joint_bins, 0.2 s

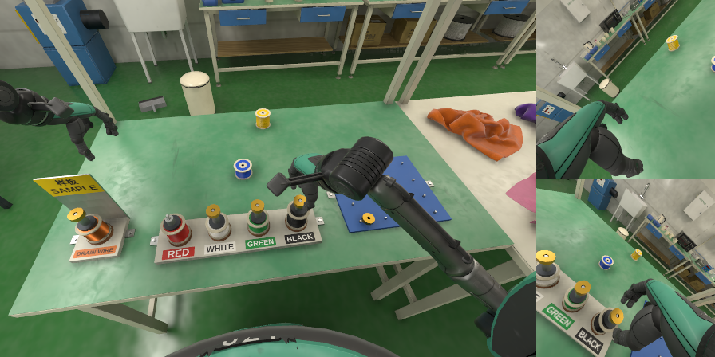R joints 10 34 -28 139 15 -94 38, 375 -125 154, 0 1 -100, 99 11 0, 44, tips 15 17 124, 24 76 125, 6 76 125, -10 41 66, -21 39 59. L joints 46 54 -36 84 65 -62 -2, 585 343 169, 1 -1 -100, -96 29 -1, 74, tips 15 -2 125, 23 -91 125, 7 -91 125, -10 -40 66, -22 -39 59. Torso joints 337. Base. Head -8 49. Camera 96 -10 568, 62 -9 -78, -13 -99 1

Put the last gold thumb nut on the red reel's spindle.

98 153 167 132 153 152 118 118 128 128 128 128 128 128 128 128 128 128 128 128 128 128 128 128 128 128 128 128 128 128 196 128 128 128 128 128 128 128 128 128 128 128 128 128 128 128 128 128 128 128 128 128
